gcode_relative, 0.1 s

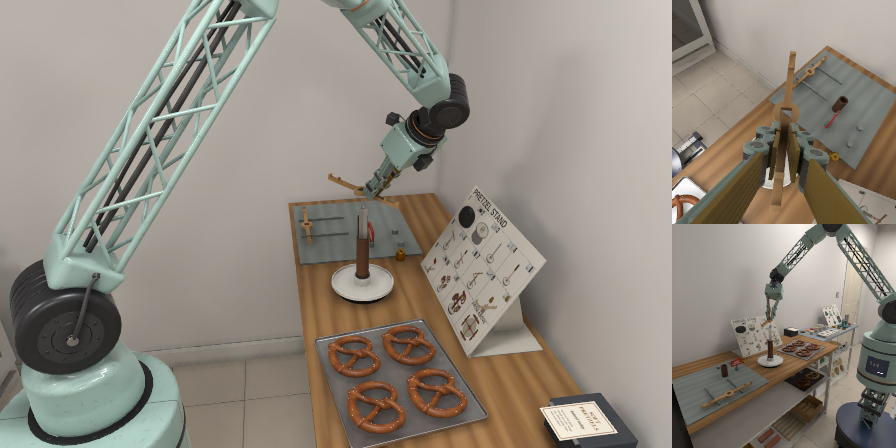R 530 -589 326, 51 34 -79, 56 -83 1, 10. Base. Camera -647 -336 862, 88 -11 -47, -14 -99 -2

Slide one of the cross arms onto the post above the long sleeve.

G91 G1 X-2.6 Y0.0 Z-2.3 A0.0 B0.0 C0.0 S0.0
